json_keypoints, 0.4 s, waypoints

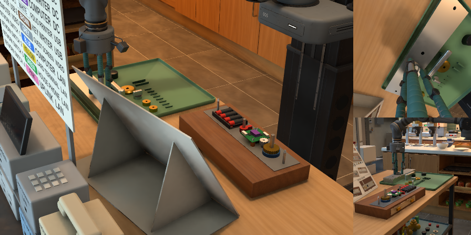R 718 -95 875, 1 0 -100, -26 -97 0, 43. Camera 1228 1229 1567, -44 -75 -49, -86 50 1
{"arm": {"points": [717.7, -94.7, 994.9, 726.7, -64.3, 874.9, 710.2, -125.4, 874.9]}}

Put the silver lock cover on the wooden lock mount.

{"arm": {"points": [711.5, -83.3, 1069.0, 719.5, -57.9, 948.9, 705.4, -109.7, 949.1]}}
